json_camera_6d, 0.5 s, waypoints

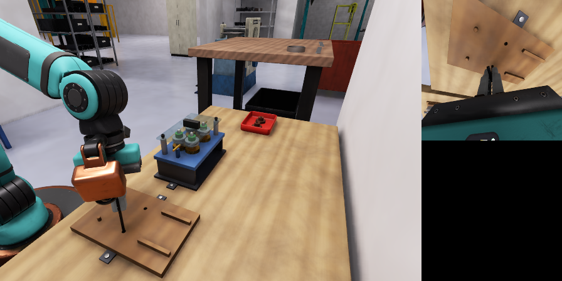R -190 132 457, 6 95 29, 97 -13 20, 4. Camera 412, 0 -87 -49
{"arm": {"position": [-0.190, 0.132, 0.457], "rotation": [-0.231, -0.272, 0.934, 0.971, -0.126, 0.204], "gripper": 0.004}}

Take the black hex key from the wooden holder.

{"arm": {"position": [-0.191, 0.086, 0.433], "rotation": [-0.233, -0.299, 0.925, 0.971, -0.124, 0.204], "gripper": 0.000}}
